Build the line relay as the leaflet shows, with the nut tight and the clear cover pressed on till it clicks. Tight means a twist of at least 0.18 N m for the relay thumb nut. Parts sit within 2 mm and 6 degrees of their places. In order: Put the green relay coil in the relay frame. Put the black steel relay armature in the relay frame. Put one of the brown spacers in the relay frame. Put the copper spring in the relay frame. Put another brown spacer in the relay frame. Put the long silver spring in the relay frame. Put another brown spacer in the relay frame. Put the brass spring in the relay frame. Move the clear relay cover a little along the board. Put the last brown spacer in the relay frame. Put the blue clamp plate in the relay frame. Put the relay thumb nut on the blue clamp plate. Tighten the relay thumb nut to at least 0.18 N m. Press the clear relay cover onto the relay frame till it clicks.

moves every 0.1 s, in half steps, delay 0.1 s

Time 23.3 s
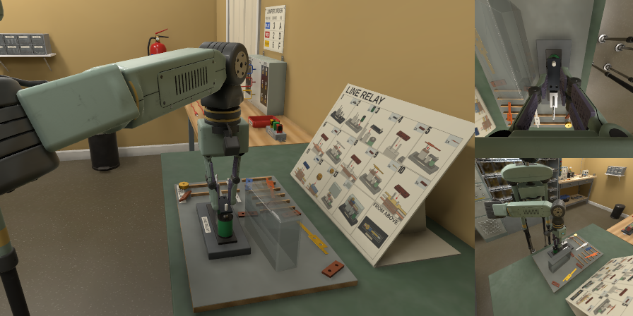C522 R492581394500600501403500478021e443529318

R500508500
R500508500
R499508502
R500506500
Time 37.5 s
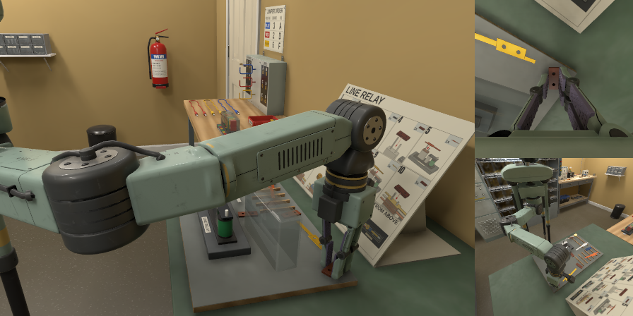C522 R541599371500600499568500427017e461548331

R499424502
R490404507
R479396515500498500500
R462406529500484500500
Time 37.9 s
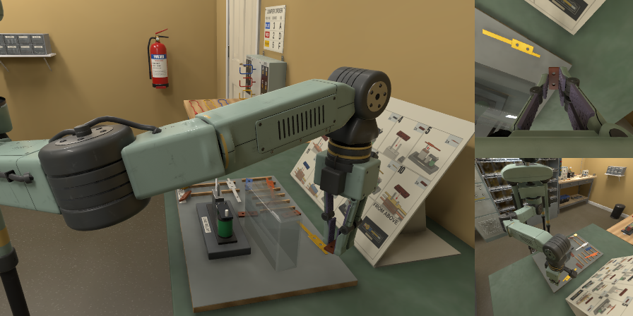C522 R541585371500600499568499427017e461541333

R445436542499466502500
R426464555499450502500
R412482565500442503500
R404492569502440501500e479488478
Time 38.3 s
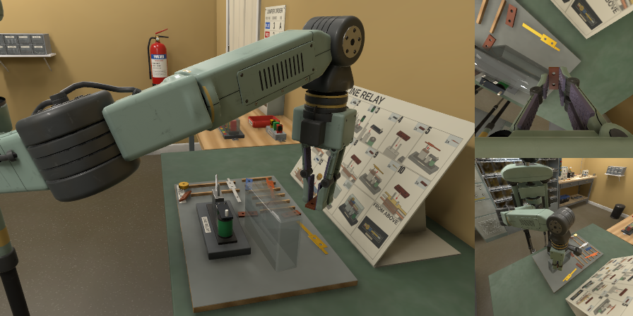C522 R530570379501600499582499442017e457534331

R404496569502444501500e478480482
R400498574500444503500e484484488
R404500572500444503500
R407500571500444503500
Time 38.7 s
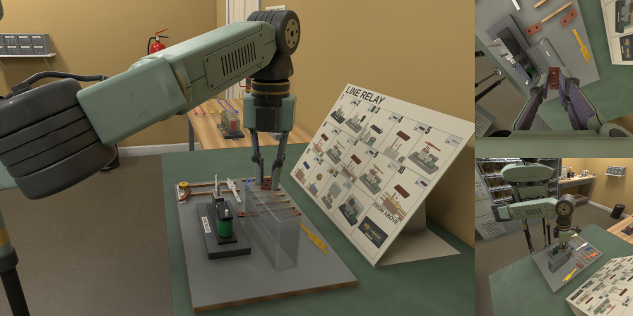C522 R510569393501600499598498479017e453530327

R414500564500450503500
R429502550500458503500
R452504537502470501500
R473510520503484502500
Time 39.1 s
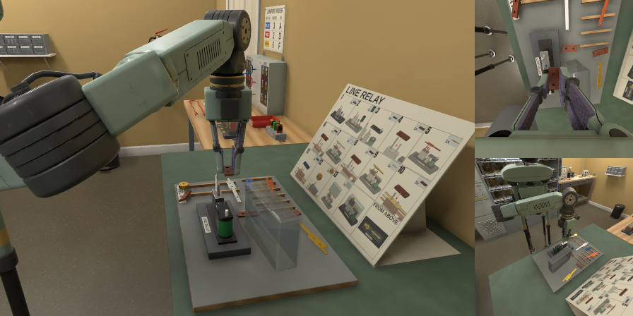C522 R493569406501600498599499515017e454530328

R487516511
R495516504
hold
R500502500
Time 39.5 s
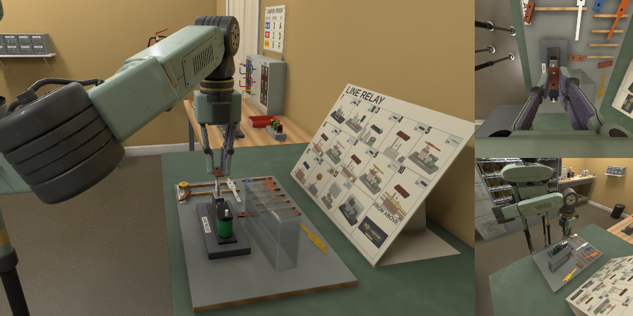C522 R489571409500600500598500522017e454532328

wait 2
R500502500500498500500
R500506500
R500508500497498500500
R500508500
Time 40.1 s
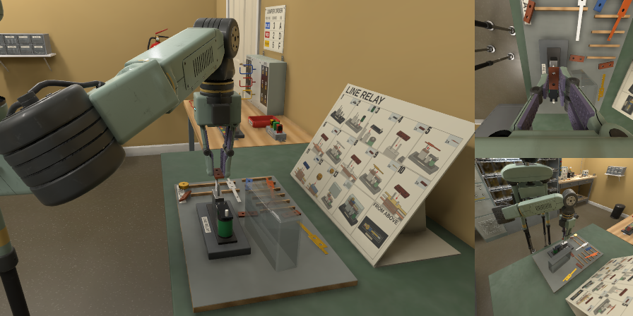C522 R489572409500600500597500523017e455533328

R500506500
R500508500
R500508500
R500510500
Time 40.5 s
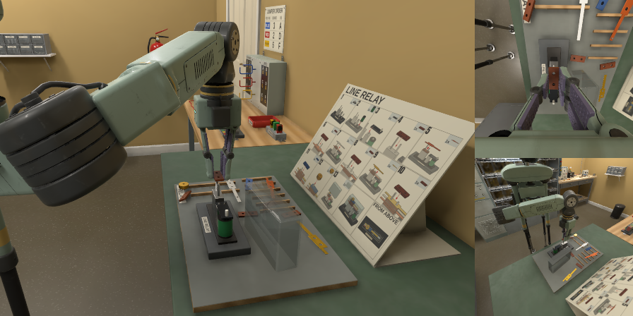C522 R489574409500600499597500523017e455533329

R500510500
R500512500
R500512500
R500512500
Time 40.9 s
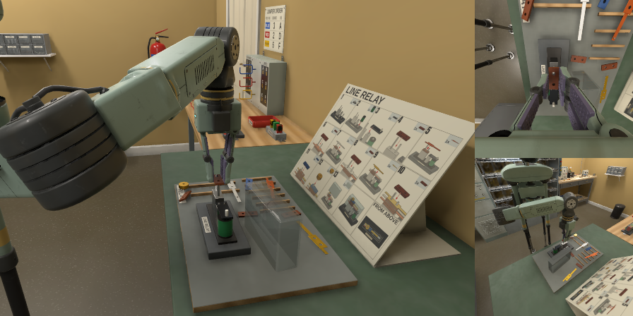C522 R489576409500600499597500523017e455534328

R500510500
R500510500
R500512500
R500512500
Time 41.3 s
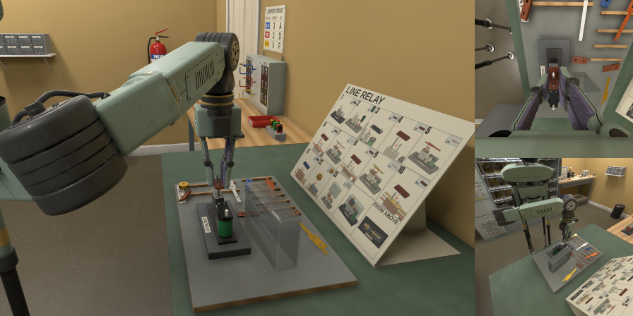C522 R489578409500600499597500523017e455535328

R500512500
R500512500
R500512500
R500510500
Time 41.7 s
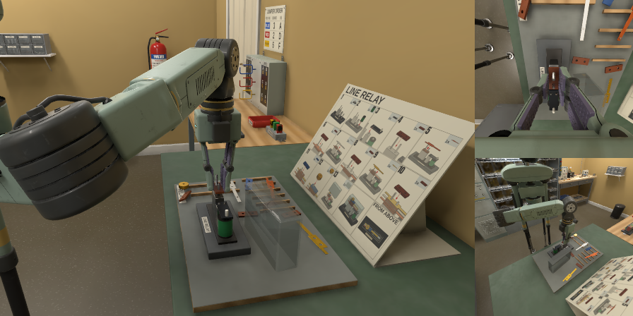C522 R489581409500600499597500523017e455536328

R500510500
R500508500
R500506500
hold
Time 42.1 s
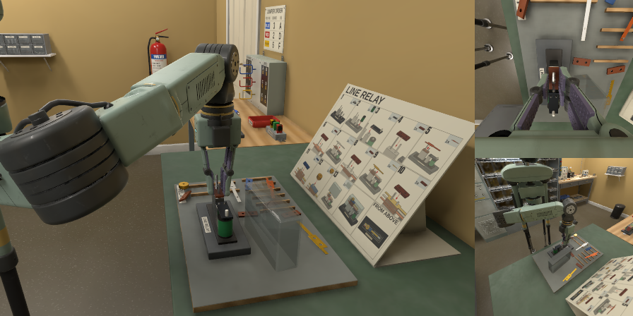C522 R489583409500600499597500523017e455537327

hold
R500502500500500500510
R500502500500500500506
hold
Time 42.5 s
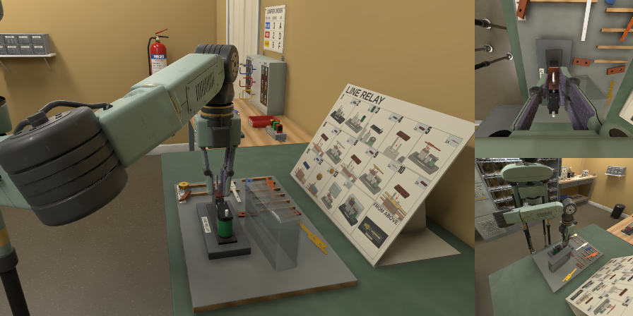C522 R489583409500600499597500523021e455537327

hold
R500492500
R500482500
R503460502
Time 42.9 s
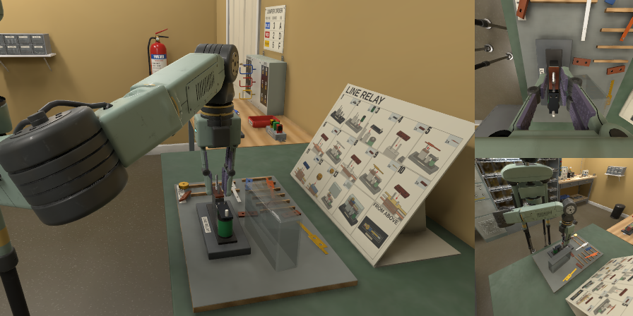C522 R489582409500600499597500523024e455537327

R507434510
R526440529496504499503
R554476556488510499500
R572522574481516499500
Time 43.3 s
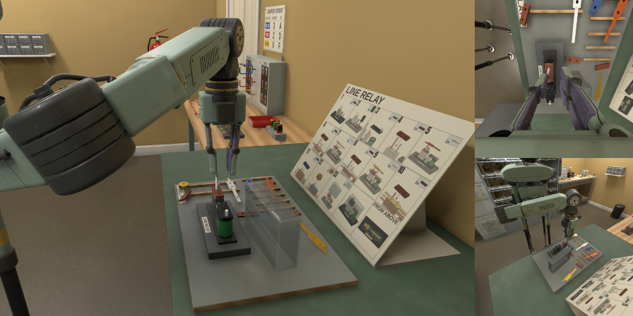C522 R492571413500600497598500521025e457531332

R575550581481516499500
R574562578482516497500
R573566577484514496500
R569564572485514494500
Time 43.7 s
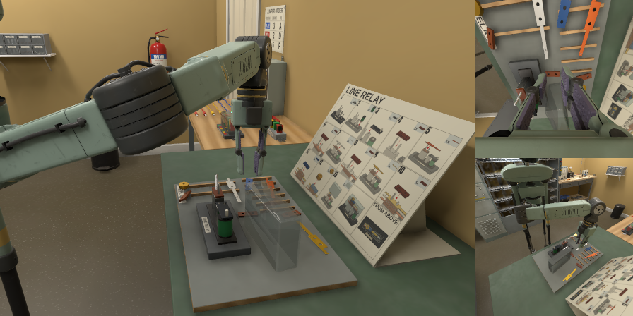C522 R510582431499598482600502509027e470531361

R561558566486512495500
R547544548489508495500
R529530531494504495500
R517516514498502496500
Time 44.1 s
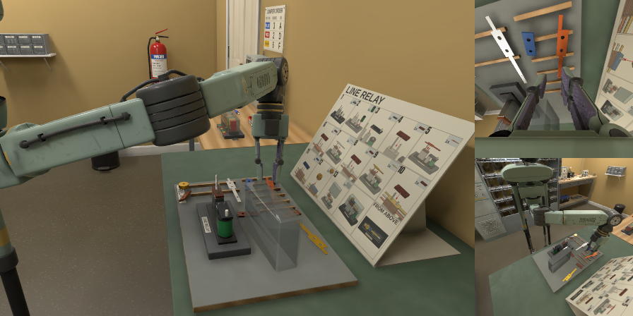C522 R519591441500597475600501502027e474535377

R507508507500502497500
R504504505
R502502504
R502502501500500500500
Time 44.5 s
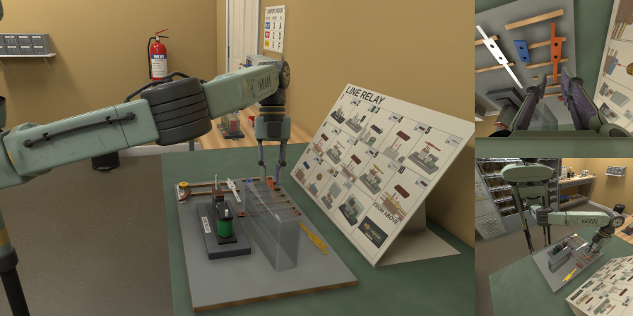C522 R520592443501597474600499501027e474536380

hold
hold
hold
R502508497500500500491
R505518494500502500500
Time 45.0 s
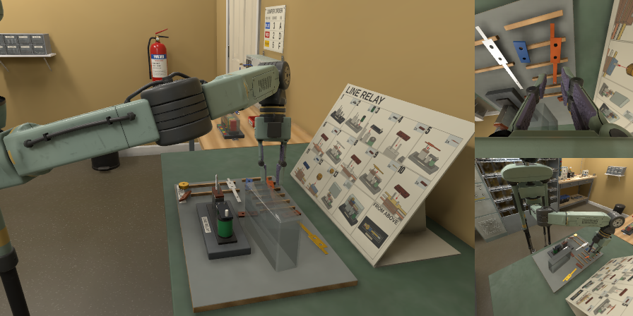C522 R521593443501597474600500501027e475537381

R504524491
R503522492
R501520496
R500516497500500500483
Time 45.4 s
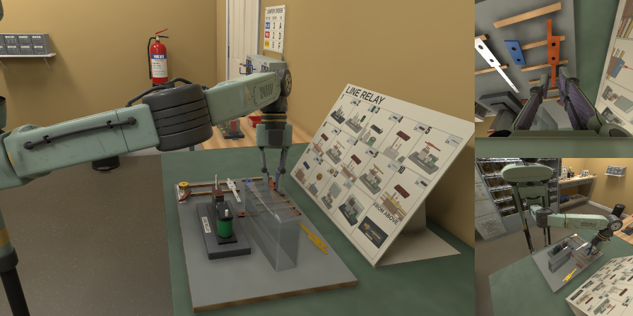C522 R521597441500597474600500500018e475539379

R500510497
hold
hold
hold
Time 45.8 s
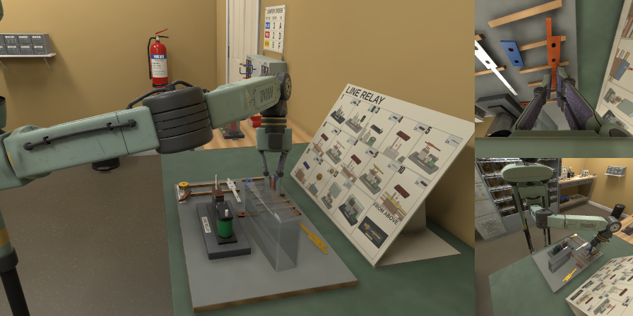C522 R521599441501597474600500500008e475539379

hold
hold
hold
hold
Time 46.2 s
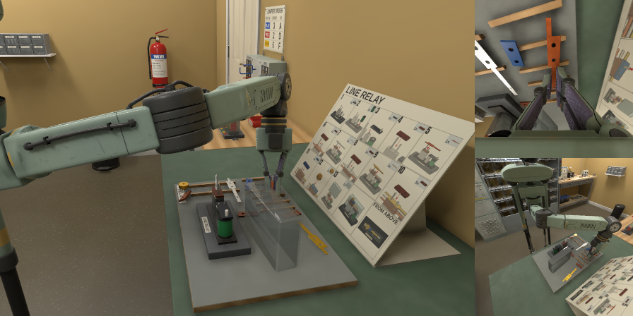C522 R521599441500597474600500500007e475539379

hold
R500498500
R500488500
R498472499
R497446498
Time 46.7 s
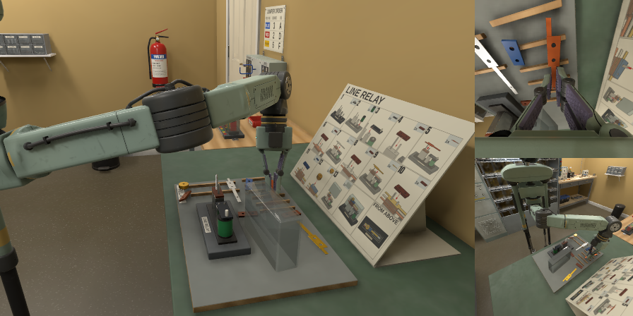C522 R521597441500597474600500500007e475539379

R494424491
R481410472500498500500
R465410450500494500500
R449428427500490500500
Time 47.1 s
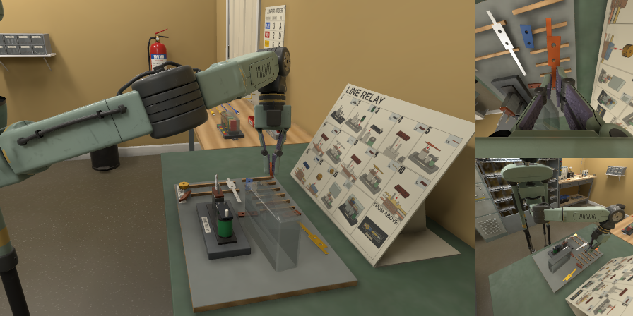C522 R519582437501597474600499501007e473532377

R437452410499484502500
R432474402498484503500
R431482404499484502500
R430484403500486503500
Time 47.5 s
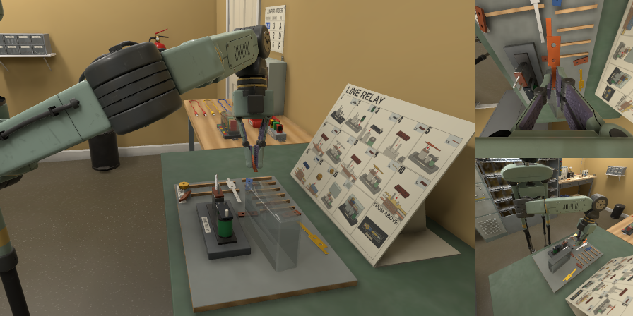C522 R504572416505597474599498513007e463523351

R433486408500486503500e448500401
R446490421498488503500
R459496441498490503500
R476506465
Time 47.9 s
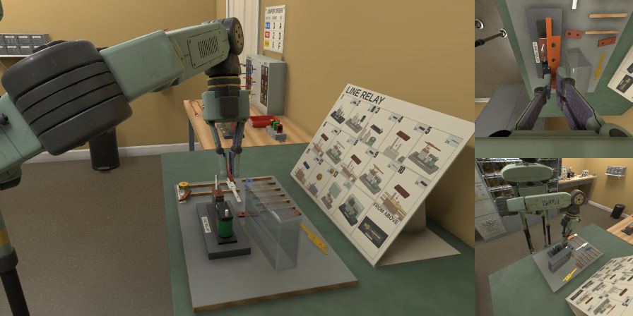C522 R494570401507597475598499521007e455523336

R487514483
R496514495
R498508499500500500500
R500504500
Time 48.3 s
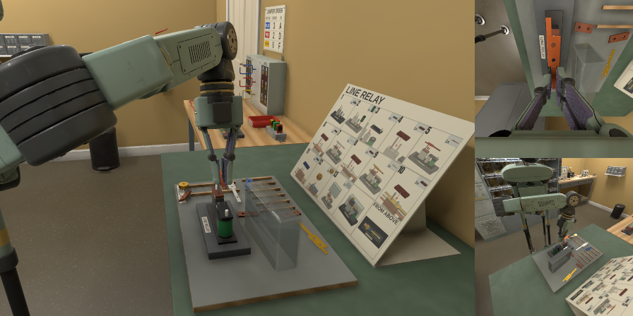C522 R491572398506596474597500522007e452524331

hold
hold
hold
R500502500
R500504500
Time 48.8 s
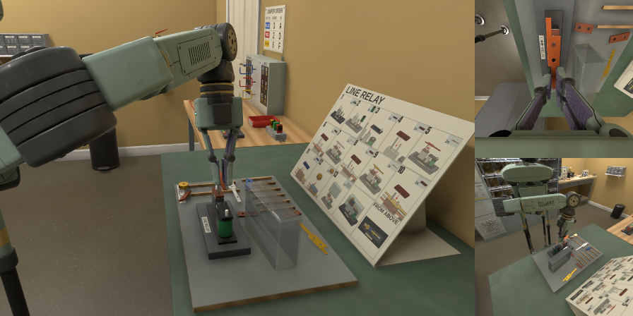C522 R491572398506596474597500523007e452524331

R500506500502502501500
R500508500
R500508500
R500506500
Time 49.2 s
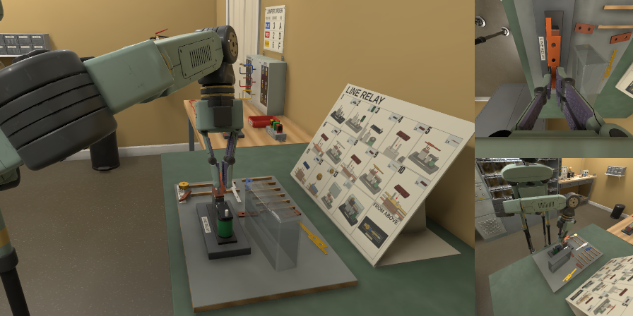C522 R491574398505597475598500522007e453525331

R500506500
R500510500
R500512500
R500512500
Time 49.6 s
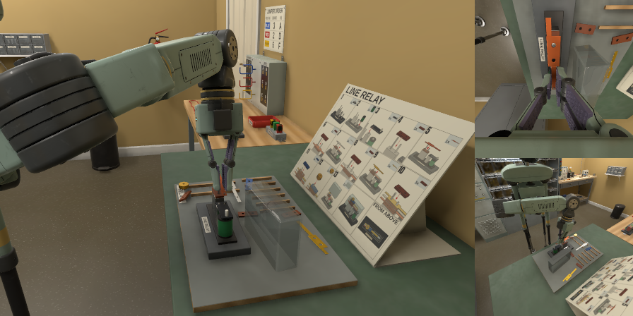C522 R491576398505597475598500522007e453525331

R500510500
R500510500
R500510500
R500512500
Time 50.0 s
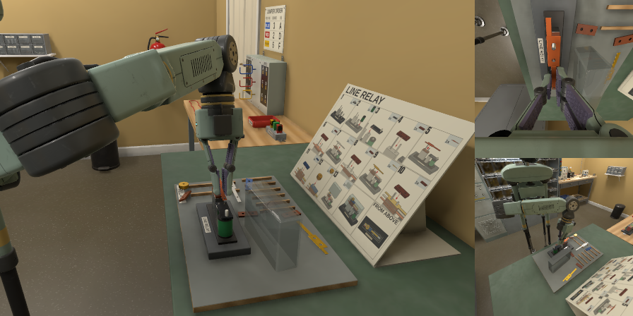C522 R491578398505597475598500522007e453526330

R500512500
R500512500
R500510500
R500510500
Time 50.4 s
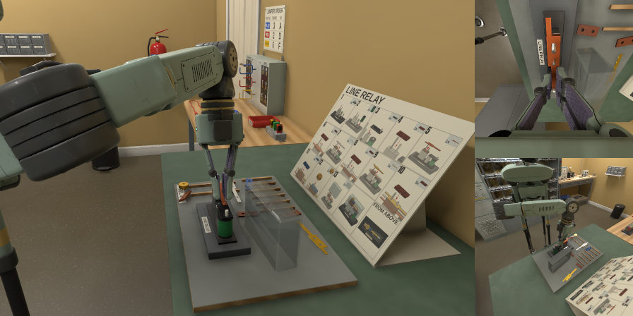C522 R491580398505597475598500522007e453527330

R500510500
R500508500
R500504500
hold
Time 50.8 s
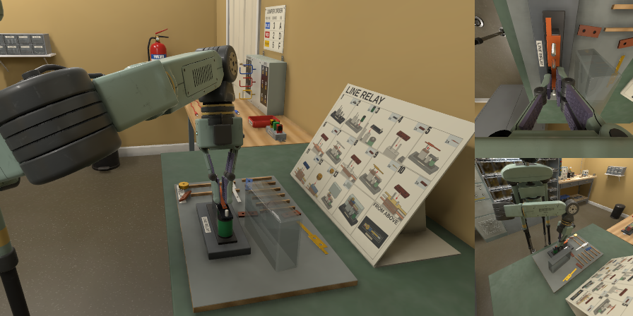C522 R491582398505597475598500522007e454528330

hold
R500500500500500500510
R500500500500500500507
hold
hold
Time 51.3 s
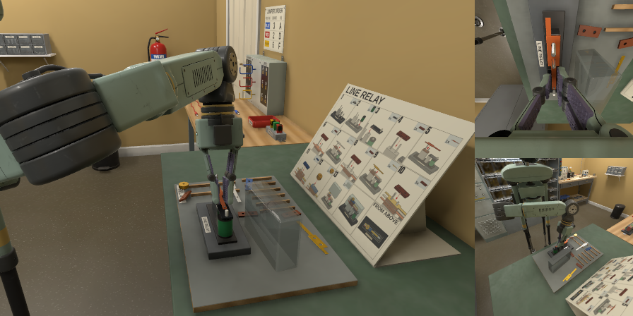C522 R491582398505597475598500522014e454528330

R500494500
R500482500
R498460503
R493436510
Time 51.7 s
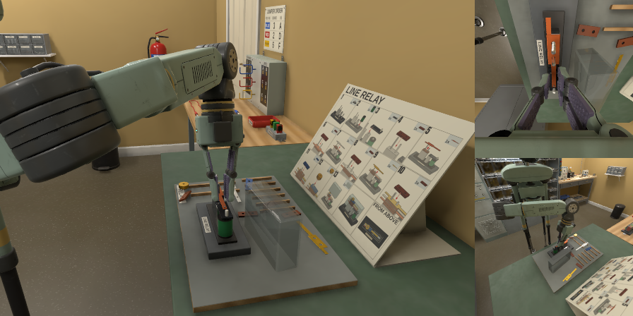C522 R491579398505597475598500522014e454528330

R486434519501508496540
R476450530504524488540
R473476535507542480540
R475492534510558473540e487470511
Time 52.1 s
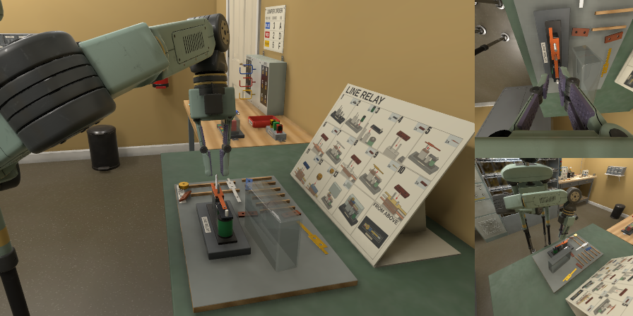C522 R487568404509597476599492506025e451519334

R477504532512566469537e501494506
R473514537515568469500e509504509
R468520544517568470500e519514514
R463524548519568470500e519508521
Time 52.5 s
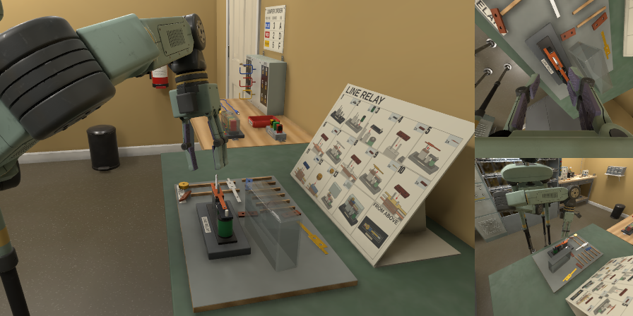C522 R482569410519596479590475465056e451518335

R462524549521570471500e527514524
R462524549524570470500e521500530
R465524549527566473500e523504534
R462524549527566473500e525504540
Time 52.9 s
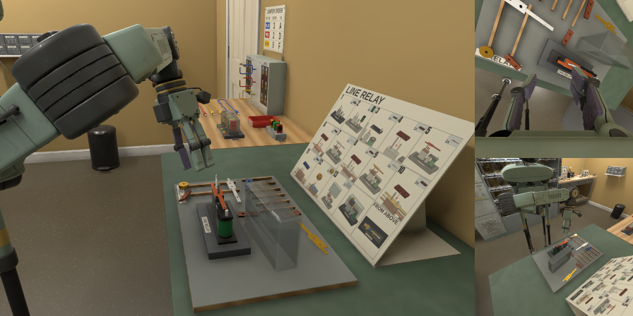C522 R475574420530594482556467424062e456519340

R465524546529566474500e532514545
R466524547531566473500e531514549
R470522542533566475500e519496546
R473524535538568475500e517500542
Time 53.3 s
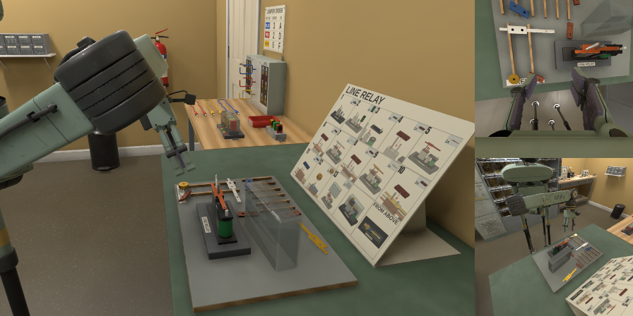C522 R467579430540591485509480402062e462521349

R477536528530554479500e527522541
R480558528517526490500e532534545
R484564523e524526539
R490546510e512518524
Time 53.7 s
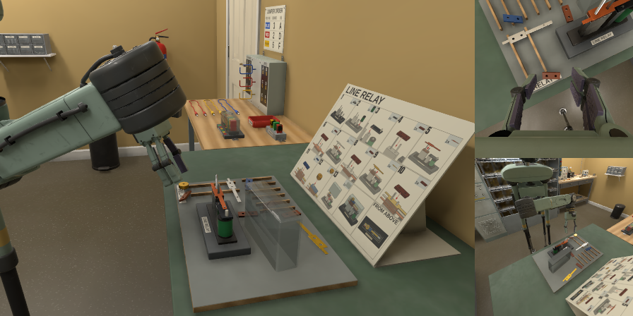C522 R462590437546588487478497403062e468525361

R496526502500500500500
R500510500
R500504500
R500502500
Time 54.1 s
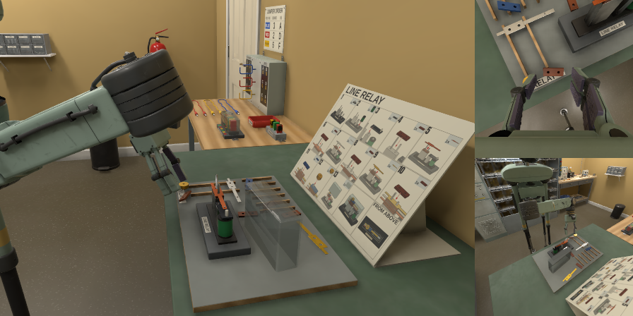C522 R462593437546588487478497403062e469526362

hold
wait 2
R506504499502500504492
R511508498505500511500
R515514496507502517500
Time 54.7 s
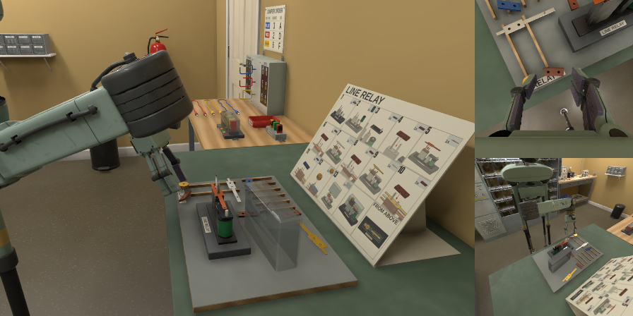C522 R462594437545588488478498402061e469527362

R517516497508502520500
R514518498507500515500
R511518498
R507516497500500503500
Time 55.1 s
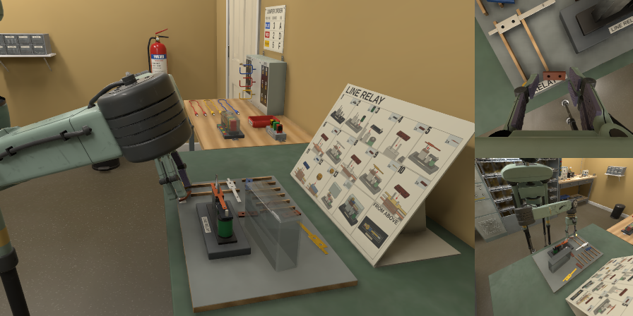C522 R465597436534594492477500403054e469533355

R504514498499500502483
R504508498500500500500
hold
R502502501
